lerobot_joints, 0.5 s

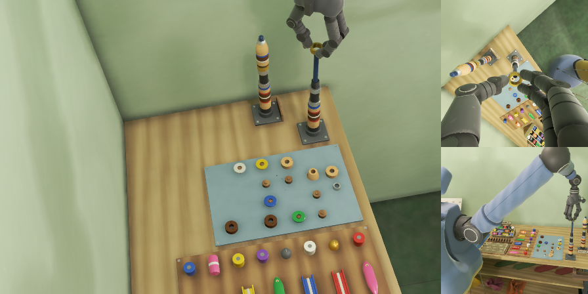R joints 3 131 -14 106 -68 37 -36, 516 -733 327, 0 0 -100, -79 61 0, 18, tips 0 -23 176, 15 19 177, -15 17 177. Torso joints 569. Base. Camera 696 201 1220, 5 -60 -80, -99 6 -11
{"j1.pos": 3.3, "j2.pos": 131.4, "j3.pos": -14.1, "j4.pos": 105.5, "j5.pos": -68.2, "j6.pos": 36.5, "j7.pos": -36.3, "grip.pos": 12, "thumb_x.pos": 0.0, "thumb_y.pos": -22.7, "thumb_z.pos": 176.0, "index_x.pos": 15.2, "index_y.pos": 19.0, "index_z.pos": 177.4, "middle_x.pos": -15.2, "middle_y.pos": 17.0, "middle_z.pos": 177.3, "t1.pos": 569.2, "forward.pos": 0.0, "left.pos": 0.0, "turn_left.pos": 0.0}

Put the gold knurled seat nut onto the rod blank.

{"j1.pos": 2.6, "j2.pos": 128.7, "j3.pos": -14.8, "j4.pos": 107.3, "j5.pos": -66.6, "j6.pos": 32.9, "j7.pos": -34.4, "grip.pos": 2, "thumb_x.pos": 0.0, "thumb_y.pos": -10.1, "thumb_z.pos": 171.6, "index_x.pos": 15.2, "index_y.pos": 9.8, "index_z.pos": 174.4, "middle_x.pos": -15.2, "middle_y.pos": 8.4, "middle_z.pos": 174.1, "t1.pos": 569.0, "forward.pos": 0.0, "left.pos": 0.0, "turn_left.pos": 0.0}
